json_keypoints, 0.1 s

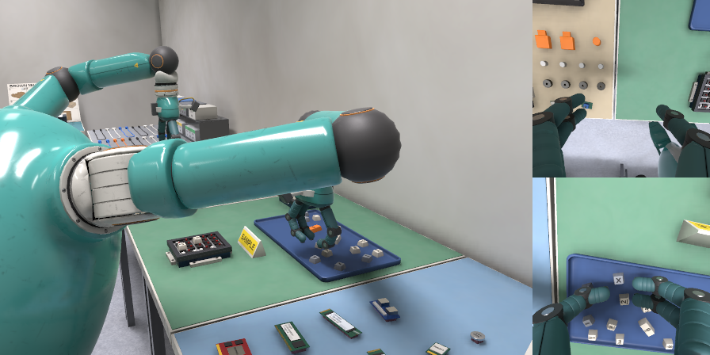R 463 -282 41, -1 1 -100, 20 98 1, 26, tips 0 -22 130, 12 21 130, -12 21 130. L 473 186 172, 1 0 -100, -41 -91 0, 97, tips 0 58 145, 12 -57 146, -12 -57 147. Base. Camera -238 -799 417, 71 65 -26, 67 -74 -3
{"right": {"points": [464.5, -282.7, 161.2, 458.6, -304.4, 41.1, 467.9, -259.0, 41.4], "thumb": [0.0, -22.5, 129.7], "index": [11.5, 21.2, 130.3], "middle": [-11.5, 20.7, 130.2]}, "left": {"points": [472.3, 186.0, 291.6, 448.9, 132.0, 171.7, 497.1, 239.2, 171.6], "thumb": [0.0, 57.6, 145.2], "index": [11.5, -57.4, 146.3], "middle": [-11.5, -56.6, 146.8]}, "base": [0.0, 0.0, 0.000]}

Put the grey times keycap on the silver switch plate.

{"right": {"points": [467.8, -287.1, 147.2, 460.6, -309.5, 27.2, 473.1, -264.6, 27.2], "thumb": [0.0, -22.2, 129.6], "index": [11.5, 21.3, 130.2], "middle": [-11.5, 20.8, 130.1]}, "left": {"points": [472.5, 186.2, 291.4, 449.0, 132.1, 171.5, 497.3, 239.5, 171.4], "thumb": [0.0, 58.4, 146.0], "index": [11.5, -57.4, 146.2], "middle": [-11.5, -57.4, 147.0]}, "base": [0.1, 0.0, 0.000]}
